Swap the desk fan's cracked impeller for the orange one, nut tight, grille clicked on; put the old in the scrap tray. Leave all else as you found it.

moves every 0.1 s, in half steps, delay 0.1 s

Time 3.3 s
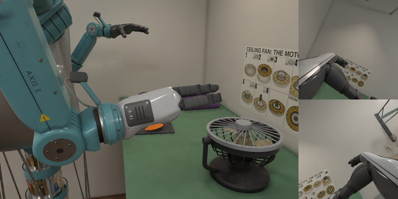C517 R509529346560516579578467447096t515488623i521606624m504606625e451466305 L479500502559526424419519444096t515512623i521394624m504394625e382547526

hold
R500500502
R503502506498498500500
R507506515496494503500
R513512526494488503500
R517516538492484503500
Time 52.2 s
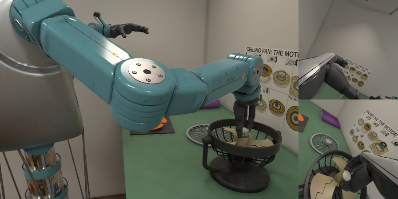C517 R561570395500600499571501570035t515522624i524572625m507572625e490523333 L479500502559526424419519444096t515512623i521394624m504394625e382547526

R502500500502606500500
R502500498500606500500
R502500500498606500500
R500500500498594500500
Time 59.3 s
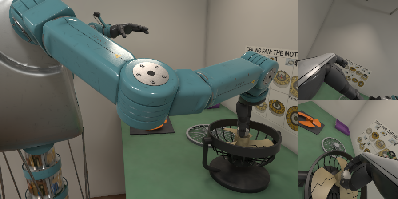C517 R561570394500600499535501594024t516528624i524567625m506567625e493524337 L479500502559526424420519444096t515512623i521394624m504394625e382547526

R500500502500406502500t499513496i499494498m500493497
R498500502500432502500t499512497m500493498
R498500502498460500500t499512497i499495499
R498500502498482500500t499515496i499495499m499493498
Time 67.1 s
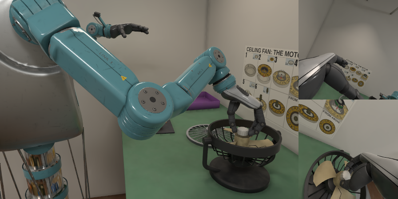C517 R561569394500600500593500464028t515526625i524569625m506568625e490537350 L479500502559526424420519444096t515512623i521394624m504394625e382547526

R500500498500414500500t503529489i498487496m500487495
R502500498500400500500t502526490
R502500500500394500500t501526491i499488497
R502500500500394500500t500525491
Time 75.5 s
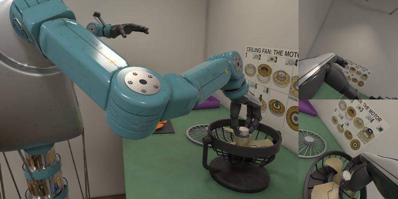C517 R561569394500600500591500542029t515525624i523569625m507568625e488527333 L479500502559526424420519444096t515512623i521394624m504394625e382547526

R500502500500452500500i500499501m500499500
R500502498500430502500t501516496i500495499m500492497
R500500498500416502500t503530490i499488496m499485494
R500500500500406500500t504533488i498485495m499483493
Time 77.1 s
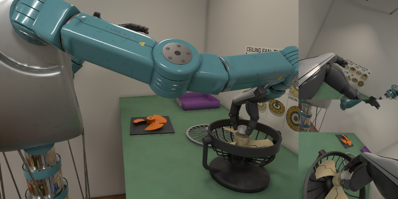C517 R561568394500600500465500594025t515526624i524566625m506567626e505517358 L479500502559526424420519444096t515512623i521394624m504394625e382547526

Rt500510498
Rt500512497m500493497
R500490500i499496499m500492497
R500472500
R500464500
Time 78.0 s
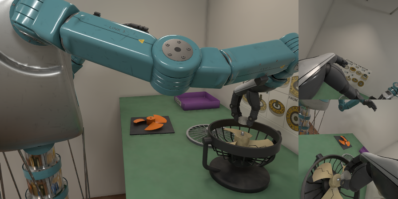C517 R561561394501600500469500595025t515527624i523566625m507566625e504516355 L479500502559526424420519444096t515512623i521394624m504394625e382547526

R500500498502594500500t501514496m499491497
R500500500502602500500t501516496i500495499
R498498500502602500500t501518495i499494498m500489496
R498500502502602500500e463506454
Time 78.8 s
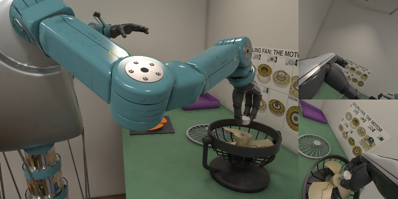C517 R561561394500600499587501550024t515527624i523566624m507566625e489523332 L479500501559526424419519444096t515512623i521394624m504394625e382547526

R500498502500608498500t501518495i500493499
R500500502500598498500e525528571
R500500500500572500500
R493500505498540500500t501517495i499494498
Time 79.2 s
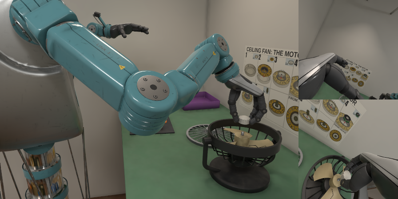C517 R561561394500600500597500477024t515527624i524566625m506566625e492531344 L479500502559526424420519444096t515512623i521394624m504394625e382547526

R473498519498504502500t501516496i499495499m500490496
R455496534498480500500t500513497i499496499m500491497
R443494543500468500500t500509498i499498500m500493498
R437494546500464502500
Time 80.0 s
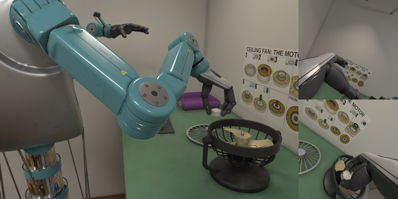C517 R543559408501600500600499494025t515527624i523566625m506566625e491534346 L479500502559526424419519444096t515512623i521394624m504394625e382547526

R436494550500464502500e501500504
R436496550500462502500t500512497
R437498548500462500500t501513497i499496499m500491497
R441512545500466500500t501514497
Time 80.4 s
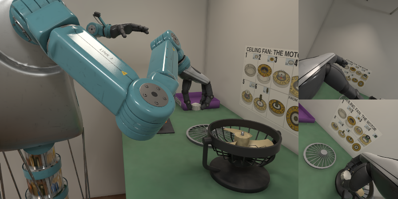C517 R529557419500600499598500521025t515527624i524566625m506566625e490535346 L479500502559526424420519444096t515512623i521394624m504394625e382547526

R453534535500474502500
R468554524500482502500
R484564511t500513497
R494566503500496500500t500511497m500492497e470526491
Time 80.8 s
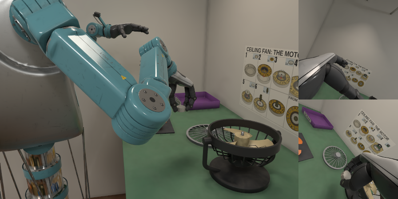C517 R519564426500600499592500540024t515527624i523566625m507567626e488538347 L479500502559526424419519444096t515512623i521394624m504394625e382547526

R500566500i500497499
R500568500t500510497
R500566500
R500566500t500512497
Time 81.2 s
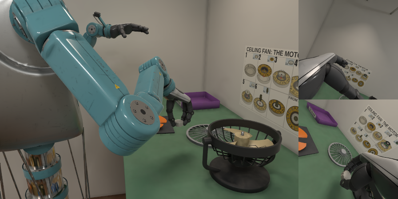C517 R518578427500600499591501542025t515527624i524566625m507566625e482543346 L479500502559526424419519444096t515512623i521394624m504394625e382547526

R500566500t500515496i499496499m499491496
R500566500t501517495i499495499m499490496
R500566500t501518495i499494499m499489496
R500564500
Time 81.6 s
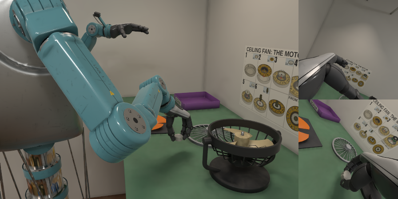C517 R518590427500600499591501541024t515527624i524566625m507566625e478546346 L479500502559526424420519444096t515512623i521394624m504394625e382547526

R500556500
R500542500t501517495
R500520500t501516495
hold
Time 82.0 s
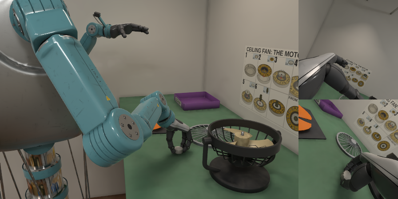C517 R518604427500600499591500541024t515527624i523566625m506566625e474549347 L479500502559526424420519444096t515512623i521394624m504394625e382547526

Rt501515496i500496499m500490496
Rt501516496
hold
hold
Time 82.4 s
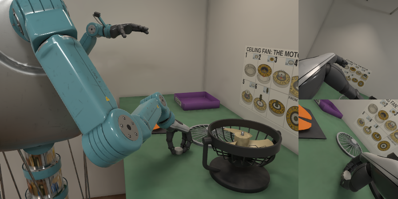C517 R518604427500600499591500541024t515527624i524566625m507566625e474549347 L479500502559526424420519444096t515512623i521394624m504394625e382547526

Rt500510498i499497499m500494498
Rt500502500i500499500m500499500
Rt500499500i500501500m500501500
R500498498t500498500i500502500m500501500
R498474498t500498500i500502500m500502500e511490494
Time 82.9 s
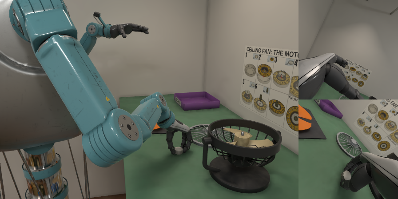C517 R518604427500600499591500542027t515525624i524567625m507567625e474549347 L479500502559526424420519444096t515512623i521394624m504394625e382547526

R500442500t500498500i500503500m500502500e521482492
R500420500t500493500i500507500m500508500
R500416500t500488500i500513500m500513500
R500414500t501484500i500516500m500516500
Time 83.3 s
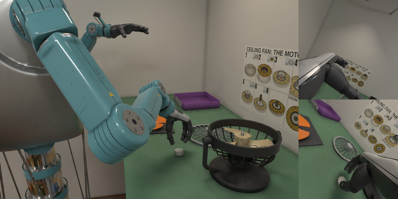C517 R518591427500600499591500541038t515520624i524573625m507573626e477547345 L479500502559526424419519444096t515512623i521394624m504394625e382547526

R502416500t501486500i500514500m500513500
R500416500
R500414500500502500500t500496500
R504414497500504500500
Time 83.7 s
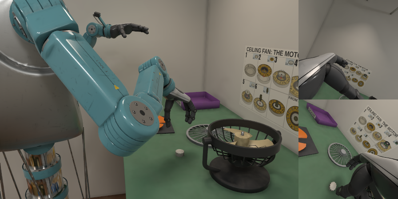C517 R518573427500600499591500541068t515505624i524588625m507588626e482543346 L479500502559526424420519444096t515512623i521394624m504394625e382547526

R509418492502508500500e530476511
R517438483506520499500
R524460473509530496500
R529480470513536496500
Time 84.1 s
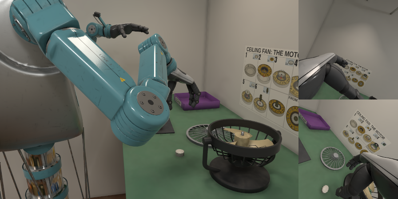C517 R521558424501600503595498531070t515504624i524589625m507589626e488539348 L479500502559526424420519444096t515512623i521394624m504394625e382547526

R529492470513536496500
R531500468511536496500
R529502468511538496500
R529502468511538494500
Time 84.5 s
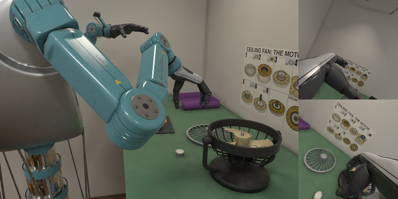C517 R527557418506599511600493505070t515504624i524589625m507589626e486539345 L479500502559526424419519444096t515512623i521394624m504394625e382547526

R529502470511536494500
R529502470511536496500
R529502468513536496500
R529502468511536494500
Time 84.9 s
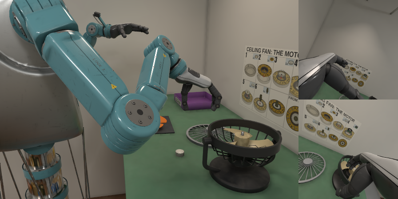C517 R534557412513598517597491477070t515504624i524589625m507589626e483541345 L479500502559526424419519444096t515512623i521394624m504394625e382547526

R529502468511538494500e494506503
R529502470511538496500e497506507
R529502470511536496500e495508509
R529502470511536496500e496510511
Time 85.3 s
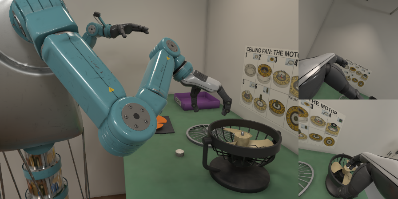C517 R540557405522595521587491451070t515504624i524589625m507589626e482543345 L479500502559526424420519444096t515512623i521394624m504394625e382547526

R527502471511536494500e496510513
R527502471513538494500e498510514
R529502470513538496500
R529502470511536496500
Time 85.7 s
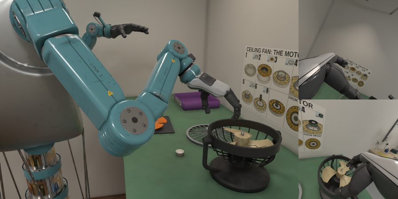C517 R546557399531592523570494429070t515504624i524589625m507589626e481545348 L479500502559526424419519444096t515512623i521394624m504394625e382547526

R528502473511534496500
R526506475509534494500
R522514478509530496500
R515524483506520497500
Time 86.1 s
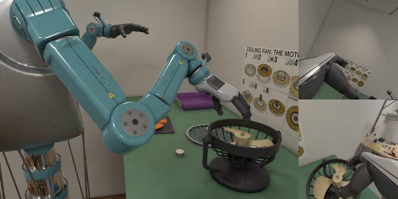C517 R552558393540589521550498413070t515504624i524589625m507589626e481547352 L479500502559526424420519444096t515512623i521394624m504394625e382547526

R510528490504512497500
R503520495
hold
hold
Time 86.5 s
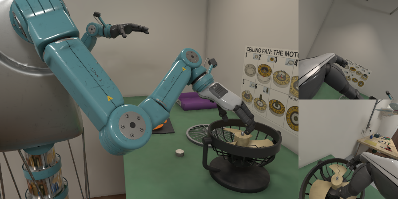C517 R554563391542588520543500410070t515504624i524589625m507589626e479549353 L479500502559526424420519444096t515512623i521394624m504394625e382547526

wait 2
R500500502e497504507
Re486518525
Re475528541
R500500500e472532548
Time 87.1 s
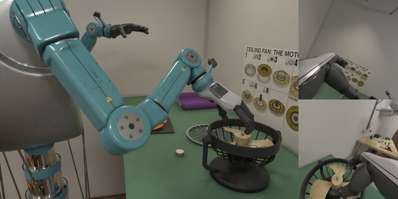C517 R554563391542588520543500410070t515504624i524589625m507589626e478550355 L479500501559526424420519444096t515512623i521394624m504394625e382547526

Re472528550
Re480520536
hold
hold
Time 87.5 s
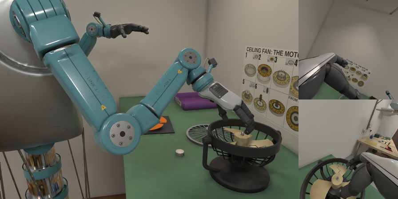C517 R554563392542588520543500410070t515504624i524589625m507589626e473556364 L479500502559526424420519444096t515512623i521394624m504394625e382547526

hold
R509518505t500503500i500498500m500498500
R520538509t500509500i500492500m500493500
R522548510t500513500i500488500m500488500
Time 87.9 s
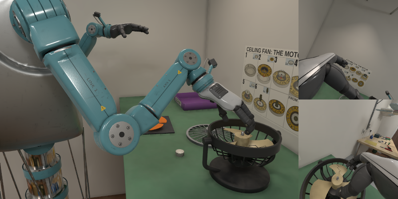C517 R555564392542588520543500410069t515505624i524589625m507588626e473556365 L479500501559526424420519444096t515512623i521394624m504394625e382547526

R522544510t500512500i500488500m500488500
R518536509t500510500i500490500m500489500
R512526508t500509499i499495500m499495499
R505514503t500499500i500499500m500498500
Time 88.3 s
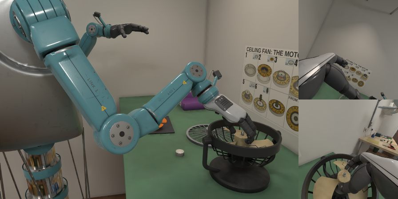C517 R560573394542588520543500410041t515519624i524574625m507575626e472557367 L479500502559526424420519444096t515512623i521394624m504394625e382547526

Rt500505499i500496499m500495499
Rt501518496i499489498m500489497
Rt502530491i498484496m499484494
R500502502t502526493i499487497m499487495
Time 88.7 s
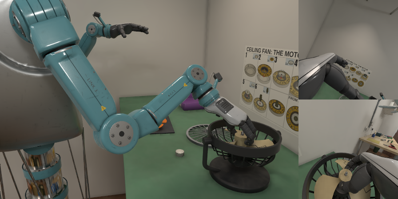C517 R560574394543588520543500410035t516521624i524572625m507571625e472557368 L479500501559526424420519444096t515512623i521394624m504394625e382547526

Rt501523494m500487496
Rt501519496i499489498m500489497
R500498502t501515497i499491499m500491498
R500480502t500512498i499493499m500493498
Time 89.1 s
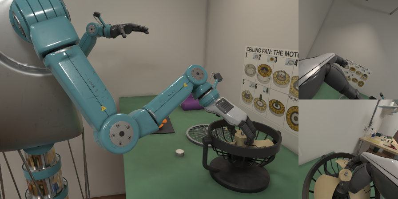C517 R560574394542588520543500410034t515522624i524571625m506571625e472557368 L479500501559526424419519444096t515512623i521394624m504394625e382547526

R502460502t500508499i499495499m500494499
R502442502t500506499i499496499m500495499
R500436502t501504499i499497499m500497499e527484501
R500436500t501503499i500498499
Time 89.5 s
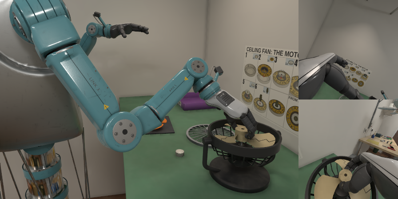C517 R560568394542588520543500410035t514521624i524571625m507571626e474555369 L479500501559526424419519444096t515512623i521394624m504394625e382547526

R500442500t501502500i500499500m500498500
R502454500t501505500i500499500m500498500
R500466500t501509499i500497500m500496499
R500482500
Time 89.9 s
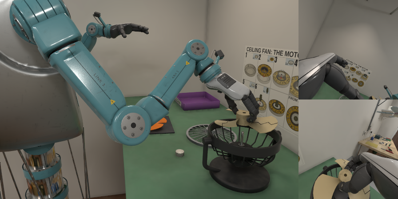C517 R560556394542588520543500410037t515520624i524571625m507571626e480552369 L479500502559526424420519444096t515512623i521394624m504394625e382547526

Rt500507499i499496500
Rt500505499
R500498500t500504499i499497499m500497499
hold
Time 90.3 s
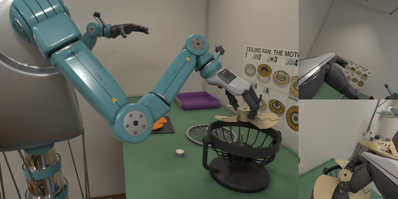C517 R560554394542588520543500410036t515520624i524571626m507571626e481552370 L479500502559526424419519444096t515512623i521394624m504394625e382547526

Rt500504500
Rt500505500i500498500 B501500501
Rt500507499 B505503508
B512508520
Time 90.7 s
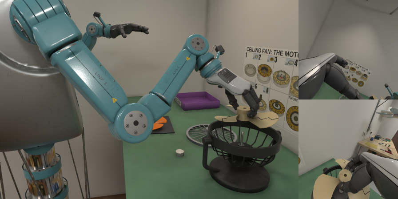C517 R560553395542588520543500410036t515519625i523571625m507570625e481552370 L479500502559526424420519444096t515512623i521394624m504394625e382547526

Rt500505499 B520513535
B528519549
B534523560
R500500502 B538526567
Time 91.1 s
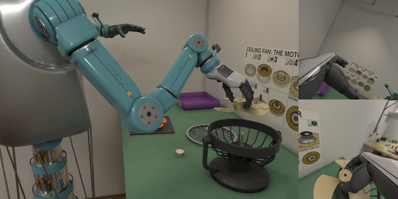C517 R566553419540588525552500415036t515520624i524571626m507571625e489552387 L474499518567526430426519436096t515512623i521394624m504394625e375547533

B540528571
Rt500504500m500498500 B541529572
B539527569
B536525564
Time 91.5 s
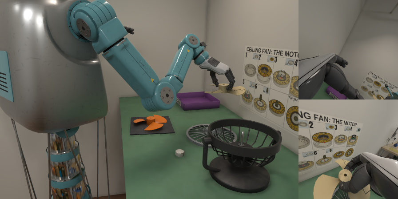C517 R570554476534588532569500427036t515520624i524571626m507571625e501551428 L459500553580526446441519422096t515512623i521394624m504394625e359547546

Rt500504499 B531522556
Rt500503499 B525517545
Ri500499499 B518511531
R501500496502500501500t500502500i500499500 B510506516
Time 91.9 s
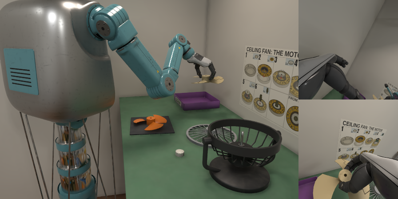C517 R563554521528588537580499440037t515519624i524571626m507571626e504551462 L441500578588526460455519413096t515512623i521394624m504394625e344547554

Rt501505500i500498500
Rt501507499m500497499
Rt501506499
Rt500505499
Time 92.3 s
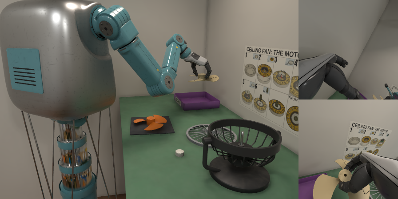C517 R562554528527588539582500443036t515520625i524571626m507571626e504552468 L438500581589526463457519412096t515512623i521394624m504394625e342547555

Rt500504499m500498499
Rt500503499
Rt500503500
Rt500505500
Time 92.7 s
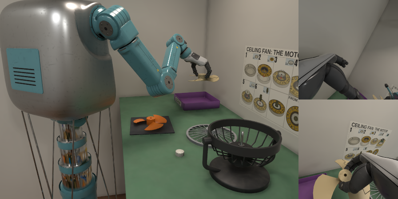C517 R562554528527588539582500443036t515519624i524571626m507571625e504552468 L438500581589526463457519412096t515512623i521394624m504394625e342547555

hold
hold
R503514527500488500500
R507532558500476500500t500504499m500498500
